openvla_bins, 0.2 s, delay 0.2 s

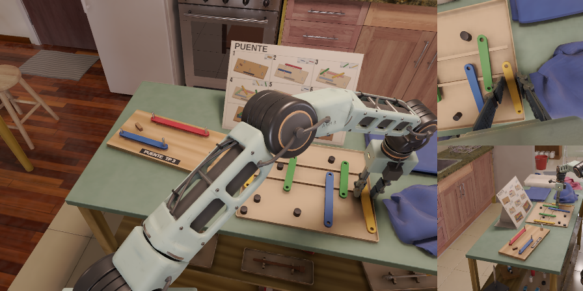R 411 124 865, 1 63 78, 99 8 -8, 34. Base. Camera 748, 0 -69 -72

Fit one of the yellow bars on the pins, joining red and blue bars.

128 128 128 128 128 128 0 128 128 128
